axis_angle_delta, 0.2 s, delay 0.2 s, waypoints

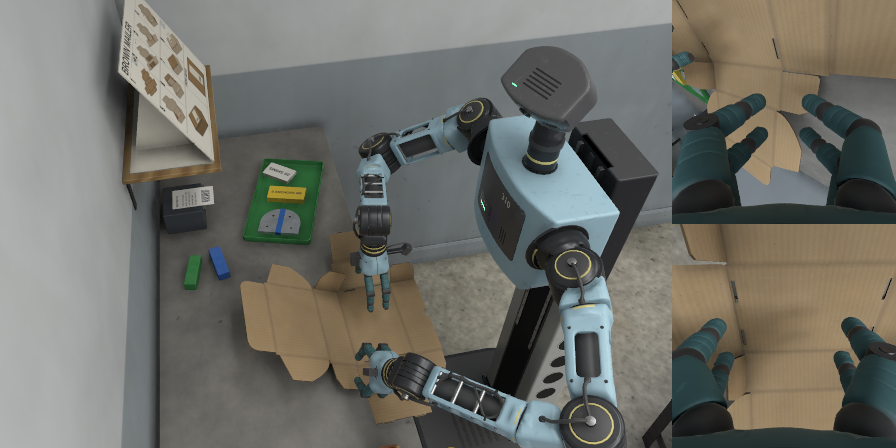R 368 -54 91, 0 3 -100, -1 100 3, 104, tips 19 -60 131, 19 60 131, -19 60 131, -19 -60 131. L 433 168 98, 24 -59 -77, 21 81 -55, 31, tips 19 23 131, 19 -24 131, -19 -24 131, -19 24 131. Base. Camera 624 831 1249, -13 -69 -72, -98 20 -1

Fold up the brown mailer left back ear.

right position: 0.0 1.5 -4.4; rotation: 1.00 0.01 0.04 2.6; gripper: 10.3; thumb: 0.0 0.0 0.0; index: 0.0 0.0 0.0; middle: 0.0 0.0 0.0; ring: 0.0 0.0 0.0
left position: 2.7 3.7 -0.7; rotation: -0.74 -0.66 -0.14 12.9; gripper: 2.7; thumb: 0.0 0.0 0.1; index: 0.0 0.2 0.0; middle: 0.0 0.2 0.0; ring: 0.0 -0.2 0.0
base: 0.0 0.0 0.0
